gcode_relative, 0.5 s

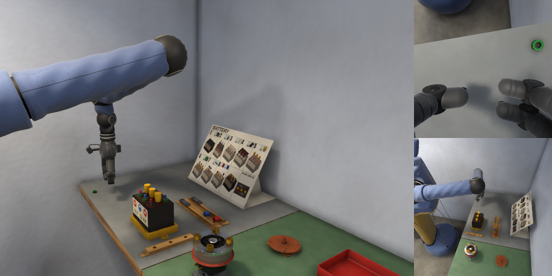R 644 43 81, -1 -1 -100, 49 87 -2, 33, tips 0 -29 159, 15 27 160, -15 27 160. Base. Camera -54 -1042 558, 76 61 -23, 63 -78 1

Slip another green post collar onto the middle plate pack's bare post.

G91 G1 X-2.1 Y91.5 Z-33.4 A0.0 B0.2 C-1.1 S32.9
